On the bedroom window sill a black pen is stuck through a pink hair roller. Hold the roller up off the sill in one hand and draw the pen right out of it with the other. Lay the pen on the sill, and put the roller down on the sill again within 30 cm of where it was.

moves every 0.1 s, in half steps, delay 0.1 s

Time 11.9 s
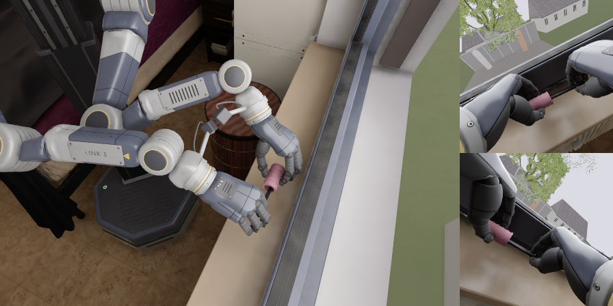C556 R508639303537592484582460458005t515536625i521556626m504556626r487550622l473552609e390607328 L521639328498594466414516548026t515474624i521433626m504432625r488432621l472436609e429619350

R469496444
R471496449
R478494464
R488496484
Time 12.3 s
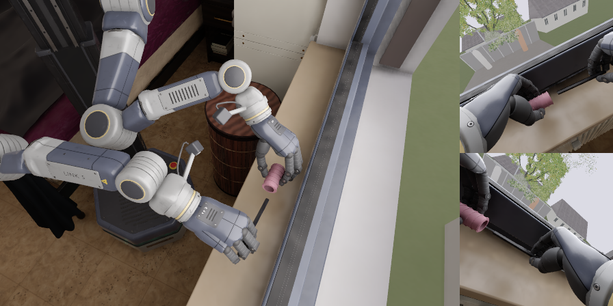C556 R502639291537592484582460458005t515536625i520556626m504556626r488550622l473552609e384607324 L521639328498594466414516548026t515474624i521433626m504432625r488432621l472436609e429619350

hold
hold
hold
hold
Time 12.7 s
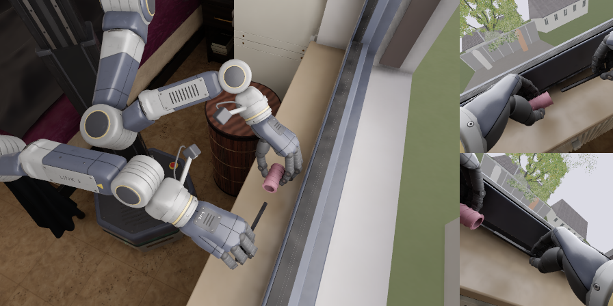C556 R501639290537592484582460458005t515536625i520556626m504556626r488550622l473552609e384607323 L521639328498594466414516548026t515474624i521433626m504432625r488432621l472436609e429619350

R495516503499498503500 L497516504500500496500
R492534506497496508500 L499534507499498494500t500492499i500506499m500503500
R489546510496496511500e504502505 L498544510498498492500t500493499
R489548510497496512500 L499546512499498489500t500494499i500505499m500502500
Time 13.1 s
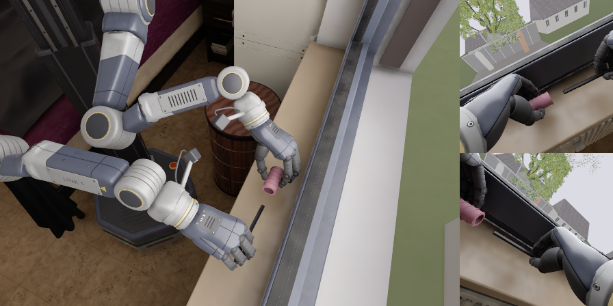C556 R501643290534593484583462460005t515536625i520556626m504556626r488550622l473552609e384608324 L521643329500594466414518548027t515474624i521433626m504432625r488432621l472436609e427622352

R492544506497496512500 L498542510499496489500m500502499
R494538505497496508500 L496536506500498491500e479520521
R495526503498498505500 L497526504t500494499e488510512
R496516502 L496516502i500504499
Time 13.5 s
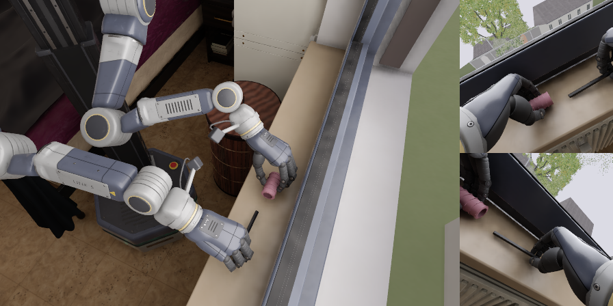C556 R499653291527595483587468463005t515536625i520556626m504556626r488550622l473552609e385609325 L521652331508593465415524546027t515474624i521433626m504432625r488432621l472436609e422629358

R497506504 L496508502
Lt500494499
hold
hold
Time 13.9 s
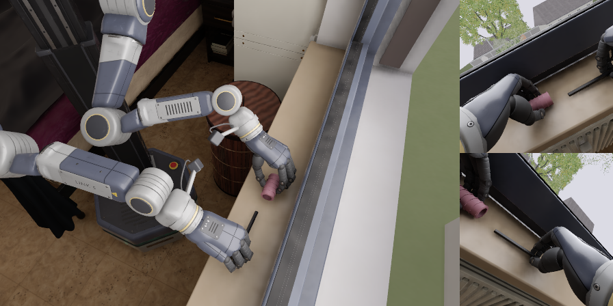C556 R499655291526595483588469464004t515537625i520556626m504556626r487550622l473552609e386609326 L521655331508593465415525546027t515475624i521433626m504432625r488432621l472436609e421630360

R496500502t500503499i500498499m500499499 L498498501t500497500i500502500m500501500
Rt500499500i500499500m500499500 Lt500499500i500500501m500500501
Rt500498500i500501500m500501500r500502500l500502500 Lt500501500i500498500m500498500r500498500l500498500
R496498502t500497500i500503500m500503500r500503500l500503500 L498498501t500503500i500497500m500497500r500497500l500497500
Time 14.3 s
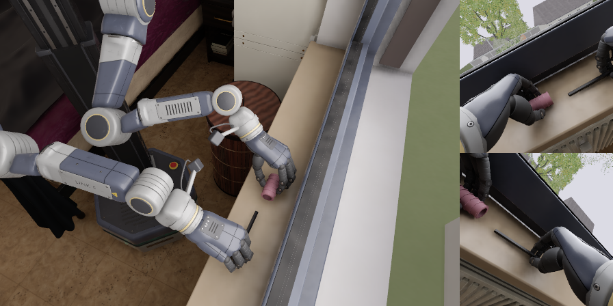C556 R499655291526595483588469464005t515537624i521557626m504557626r487550622l473552609e386609326 L521655331508594465415524546029t515475625i521432627m504431626r488432621l472436609e421630360

Rt500495500i500504499m500504499r500505500l500505500 Lt500504499i500496499m500496499r500495500l500495500
R496496502t500499501i500499500m500500499r500501500l500501500 L498494501t500499500i500500499m500501500r500501500l500499500
R496480500t500490501i500507500m500507500r501507499l500511500 L496478502t500507500i500493500m500494500r500493500l500488500
R491458500501500497500t500492500i500504500m500504500r500511500l500509500 L494458505500498500500t500504500i500496500m500496500r500496500l500490500
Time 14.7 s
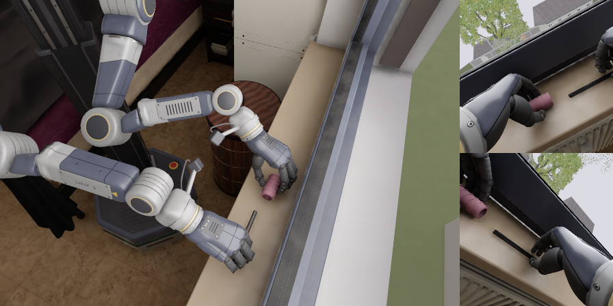C556 R499655291526595483588470464010t515534625i521560626m504560625r488554622l473556610e386609326 L521654331508594466415524546033t515477624i521429625m504429625r488429621l472432609e421630360

R477434502511498495500t500491499i500508499m500508500r500509499l500511500 L483436515503496496500t500509500i500491500m500491500r500491500l501488500
R457420503519496493500t500499500i500501500m500502500r500507500l500505500 L469420528505492493500t500502500i500498500m500498500r500498500l501496500
R436422502521496492500t500496500i500506500m500506500r500508500l500508500 L454422542506492490500t500507500i500494500m500494500r500493500l501494500e461478497
R426436502521498492500i500504500m500504500l500505500 L446436550506492490500t500503500i500498500m500498500r500497500l500497500e453484505
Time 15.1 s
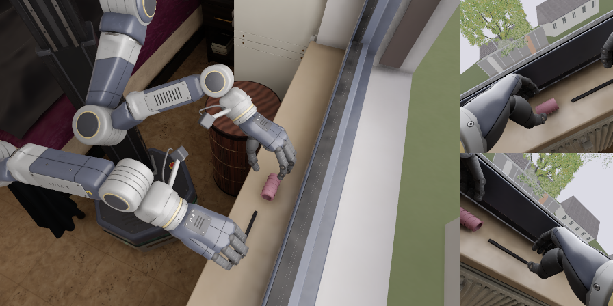C556 R493640292530595492587469462025t515526624i521566625m504567625r488565621l473568610e379608320 L517639335513594468414526543048t515485624i521422626m504422626r487422621l473420610e419626357

R438452505519498493500t500494500i500506500m500506500r500507500l500507500 L455452541504494494500t500507500i500494500m500493500r500493500l500496500
R460464504513498496500e465498483 L474466528503496496500l500497500
R483480501 L489484514l500497500
R496494502 Ll500497500
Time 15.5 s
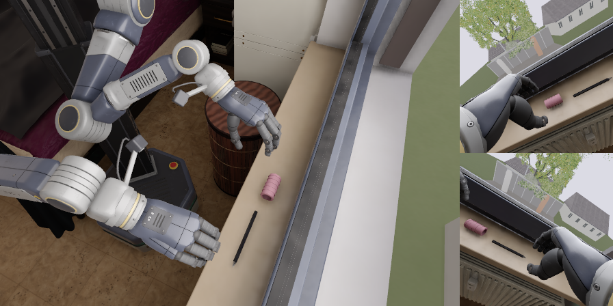C556 R481630292534594503586470460037t515521625i521572625m503573625r488573621l473576610e367610314 L509630343519594472413529540061t515491625i521416626m504415626r487415621l473414610e411623358

L501500502
L499498503
Ll500499499
hold
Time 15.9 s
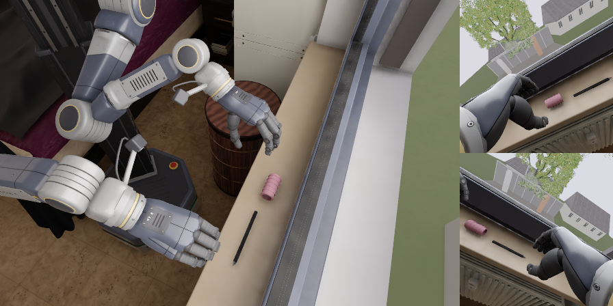C556 R482630292534594503587470460038t515520625i521573625m503573625r488574621l473576610e367610314 L509630343518594472413529540062t515492625i521415626m504414625r487414621l472412609e411623358

Ll499498499
Ll499498499
hold
Ll500498499
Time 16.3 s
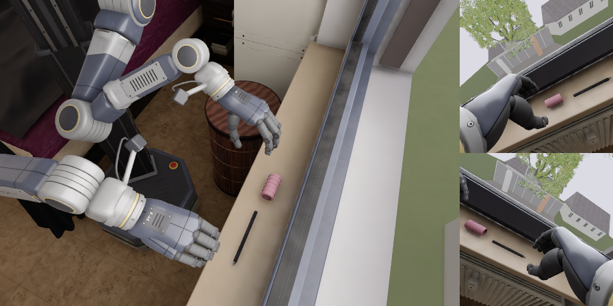C556 R481630292534594503587471460038t515520625i521573625m503573625r488574621l473576610e367610314 L509630343518594472413529540062t515492625i521415626m504414625r487414621l473414610e411623358

Ll499497499
hold
Ll499496499
hold
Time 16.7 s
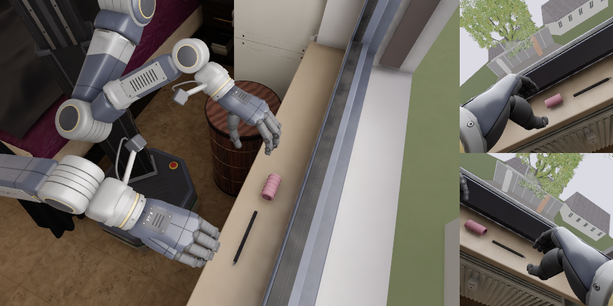C556 R481630292534594503587471460038t515520625i521573625m503573625r488574621l473576610e367610314 L509630343518594472413529540062t515492625i521415626m504414625r487414621l473415610e411623358

hold
Ll500497499
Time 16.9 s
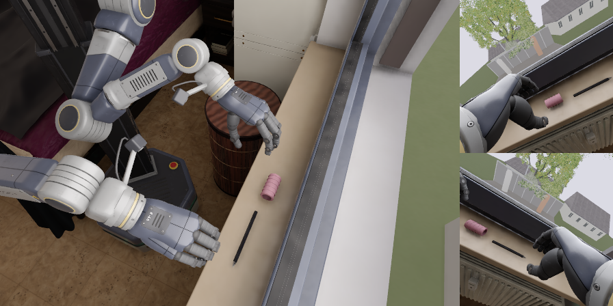C556 R481630292534594503587471460038t515520625i521573625m503573625r488574621l473576610e367610314 L509630343518594472413529540062t515492625i521415626m504414625r487414621l472412610e411623358

Ll500498499
hold
hold
Ll499498499
Ll499498499
hold
Ll500498499
Ll499497499
hold
Ll499496499
hold
hold
Ll500497499
Ll500498499
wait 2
Ll499498499
Ll499498499
done
